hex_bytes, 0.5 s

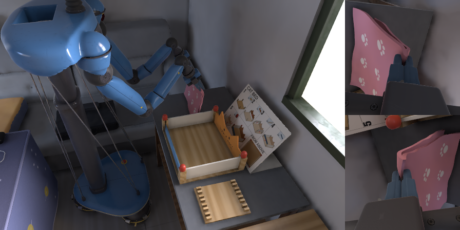R 166 845 1187, 53 84 12, -82 54 -19, 5. L 116 846 1411, 53 84 12, 82 -55 19, 5. Base. Camera 1082, 0 67 75, 100 0 0

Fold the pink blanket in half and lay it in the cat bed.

92E50B39DA347F17F5F436D3AFE38F5A781B7F7FAA800800800
